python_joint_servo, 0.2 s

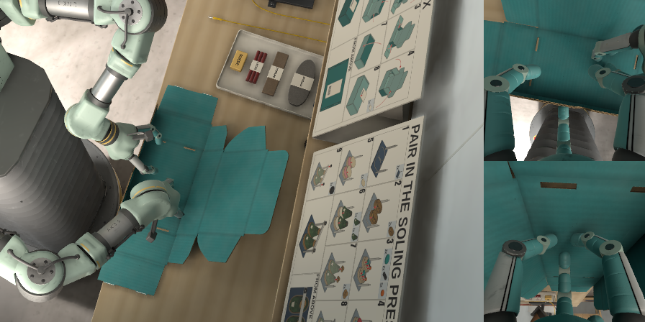R joints 79 18 -98 83 -111 74 67, 521 8 21, -2 30 -96, -91 38 14, 23, tips 0 -20 147, 17 8 146, -16 10 147. L joints 107 10 -129 129 -149 90 55, 444 82 93, 50 14 -85, 63 -74 25, 76, tips 0 45 146, 39 -22 146, -41 -26 147. Torso joints 338. Base. Camera 804 -391 1593, -8 34 -94, 94 33 4
right.servo_j([1.378, 0.310, -1.702, 1.448, -1.944, 1.292, 1.171])
right.gripper.move(0.023)
right.move_thumb(0.000, -0.020, 0.147)
right.move_index(0.017, 0.008, 0.146)
right.move_middle(-0.016, 0.010, 0.147)
left.servo_j([1.866, 0.171, -2.245, 2.249, -2.607, 1.573, 0.953])
left.gripper.move(0.076)
left.move_thumb(0.000, 0.045, 0.146)
left.move_index(0.039, -0.022, 0.146)
left.move_middle(-0.041, -0.026, 0.147)
torso.move(0.338)
base.move(0.000, 0.000, 0.000)

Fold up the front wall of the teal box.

right.servo_j([1.359, 0.307, -1.706, 1.432, -1.940, 1.283, 1.157])
right.gripper.move(0.040)
right.move_thumb(0.000, -0.032, 0.151)
right.move_index(0.030, 0.015, 0.151)
right.move_middle(-0.017, 0.010, 0.147)
left.servo_j([1.850, 0.191, -2.253, 2.183, -2.604, 1.529, 0.908])
left.gripper.move(0.058)
left.move_index(0.039, -0.023, 0.146)
left.move_middle(-0.032, -0.015, 0.144)
